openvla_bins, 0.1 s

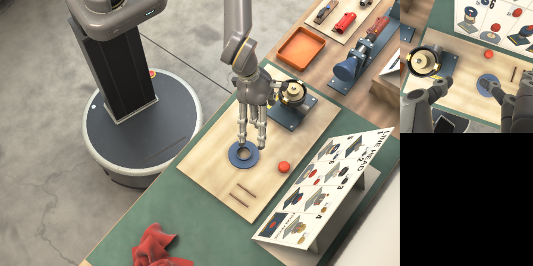R 200 -65 1495, 36 53 77, -39 83 -39, 59, tips 0 -42 176, 30 121 160, 0 40 178, -30 123 159. Camera 1477, -5 -44 -89

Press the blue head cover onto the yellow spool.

119 139 128 132 124 140 97 128 128 128 128 128 128 128 128 128 128 128 128
